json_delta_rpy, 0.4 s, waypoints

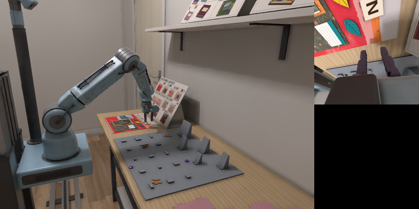R 555 227 58, 0 0 -100, 100 -5 0, 30. Base. Camera 114 -1023 541, 37 89 -28, 93 -38 0

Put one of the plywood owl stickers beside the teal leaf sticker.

{"arm": {"position": {"x": 20.9, "y": -43.1, "z": 4.2}, "rotation": {"roll": 0.0, "pitch": -0.3, "yaw": -32.3}, "grip": 0.59}, "base": {"forward": 0.0, "left": 0.2, "turn_left": 0.0}}
